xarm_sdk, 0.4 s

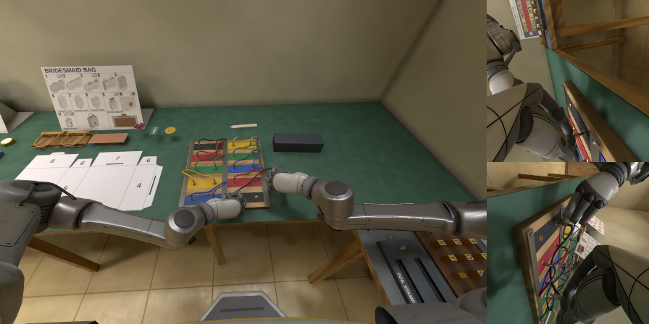R 536 -142 102, 87 -1 -49, 1 100 0, 0, tips 18 42 123, 20 57 124, 7 49 67, -11 47 61. L 485 14 47, 87 -14 -48, 16 99 0, 0, tips 18 -43 123, 20 -58 124, 7 -48 68, -11 -46 60. Base. Head -2 49. Camera 132 -4 629, 66 -3 -75, -4 -100 0
right.set_servo_cartesian([535.6, -141.6, 101.7, -179.9, 60.9, 179.3])
right.set_gripper_position(0)
right.move_thumb(18.2, 42.0, 122.6)
right.move_index(19.8, 57.5, 123.7)
right.move_middle(7.0, 49.1, 67.4)
right.move_ring(-10.6, 46.6, 60.6)
left.set_servo_cartesian([484.8, 14.4, 47.2, 179.6, 61.4, 170.7])
left.set_gripper_position(0)
left.move_thumb(18.3, -43.1, 123.2)
left.move_index(19.8, -58.3, 124.4)
left.move_middle(7.2, -47.7, 68.2)
left.move_ring(-10.9, -46.3, 60.0)
base.move(0.0, 0.0, 0.0)
head.move(-2.3, 48.6)

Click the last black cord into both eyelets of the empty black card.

right.set_servo_cartesian([535.6, -141.5, 101.8, -179.8, 60.9, 179.3])
right.set_gripper_position(5)
right.move_thumb(19.2, 52.3, 117.9)
right.move_index(21.5, 47.7, 118.0)
left.set_servo_cartesian([486.1, 14.9, 44.0, 180.5, 65.6, 171.4])
left.move_thumb(20.3, -62.6, 113.2)
left.move_index(22.8, -40.3, 113.3)
left.move_middle(7.2, -48.7, 68.2)
left.move_ring(-10.8, -45.5, 60.4)
base.move(-0.1, 0.1, 0.0)
